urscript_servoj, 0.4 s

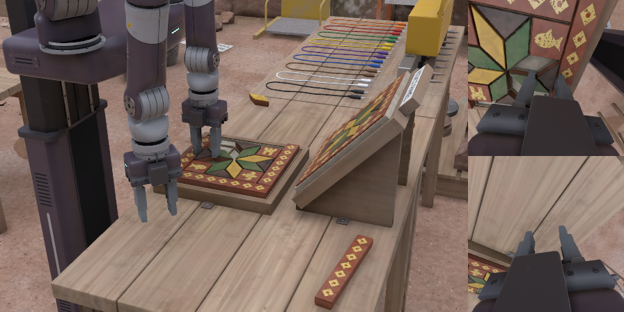R joints 28 53 15 122 -1 -10 17, 301 -318 83, 0 0 -100, -70 -72 0, 47. L joints -45 30 64 87 -44 0 -1, 252 0 54, 0 1 -100, -100 0 0, 38. Torso joints 852. Base. Camera 847 -1184 711, -36 81 -45, 92 39 -3
servoj([0.4916, 0.9176, 0.2659, 2.1376, -0.0221, -0.1798, 0.3039]) # right
rq_move(128) # right
servoj([-0.7786, 0.5188, 1.1147, 1.5104, -0.7669, 0.0031, -0.0207]) # left
rq_move(153) # left
set_torso([0.852])
set_base([0.000, 0.000, 0.0000])

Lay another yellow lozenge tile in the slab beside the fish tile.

servoj([0.4837, 0.9202, 0.2609, 2.1279, -0.0267, -0.1663, 0.2815]) # right
servoj([-0.7785, 0.5085, 1.0852, 1.5511, -0.7660, 0.0032, -0.0218]) # left
rq_move(152) # left
set_base([0.000, 0.000, -0.0002])
